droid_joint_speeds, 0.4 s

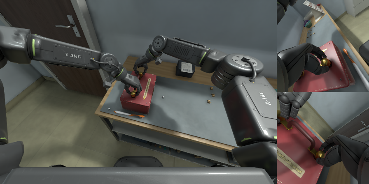R joints 89 22 -93 68 114 -58 -42, 592 -14 902, -1 -1 -100, 15 99 -2, 23, tips 12 22 104, 20 58 105, 5 56 105, -8 34 50, -18 34 45. L joints 117 31 -128 110 -47 31 136, 439 28 900, 0 2 -100, 2 100 2, 23, tips 10 -22 104, 20 -58 106, 5 -57 105, -8 -34 51, -18 -33 46. Torso joints 644. Base. Head 0 52. Camera 129 1 1307, 61 0 -79, 0 -100 0

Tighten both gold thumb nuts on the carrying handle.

[0.05, 0.08, -0.10, 0.18, -0.09, 0.21, 0.33, 1.00, 0.008, 0.065, -0.025, -0.005, -0.025, -0.010, 0.000, -0.031, -0.012, 0.000, 0.002, -0.004, -0.001, 0.000, -0.004, -0.12, 0.03, 0.12, -0.10, 0.13, 0.19, -0.38, 0.99, 0.013, -0.085, -0.048, -0.007, 0.046, -0.019, -0.002, 0.045, -0.022, 0.000, -0.002, -0.007, 0.000, 0.000, -0.007, 0.000, 0.000, 0.000, 0.000, 0.00, 0.00]
